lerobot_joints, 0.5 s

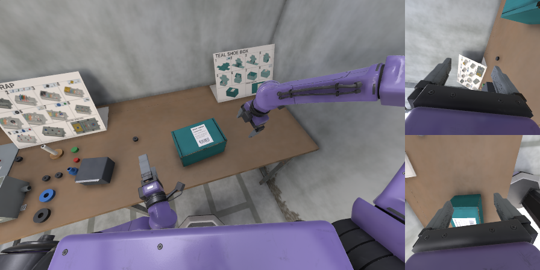R joints 138 34 26 111 -52 -48 -52, 512 -214 1016, 19 7 -98, -91 -36 -21, 94. L joints -4 47 112 139 145 -119 -143, 348 189 1010, 93 36 -5, -5 -2 -100, 93. Torso joints 833. Base. Head -3 56. Camera 121 -3 1537, 56 -3 -83, -5 -100 0
{"right_j1.pos": 138.0, "right_j2.pos": 33.9, "right_j3.pos": 25.5, "right_j4.pos": 111.2, "right_j5.pos": -51.9, "right_j6.pos": -47.6, "right_j7.pos": -51.6, "right_grip.pos": 100, "left_j1.pos": -4.3, "left_j2.pos": 46.8, "left_j3.pos": 112.0, "left_j4.pos": 139.5, "left_j5.pos": 144.9, "left_j6.pos": -119.4, "left_j7.pos": -142.9, "left_grip.pos": 99, "t1.pos": 833.0, "forward.pos": 0.0, "left.pos": 0.0, "turn_left.pos": 0.0, "pan.pos": -2.8, "tilt.pos": 56.2}

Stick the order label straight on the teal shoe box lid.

{"right_j1.pos": 138.1, "right_j2.pos": 33.8, "right_j3.pos": 25.5, "right_j4.pos": 111.2, "right_j5.pos": -51.9, "right_j6.pos": -47.5, "right_j7.pos": -51.5, "right_grip.pos": 100, "left_j1.pos": -4.9, "left_j2.pos": 47.1, "left_j3.pos": 112.3, "left_j4.pos": 139.6, "left_j5.pos": 144.8, "left_j6.pos": -119.8, "left_j7.pos": -142.3, "left_grip.pos": 99, "t1.pos": 833.0, "forward.pos": 0.0, "left.pos": 0.0, "turn_left.pos": 0.0, "pan.pos": -2.8, "tilt.pos": 56.2}
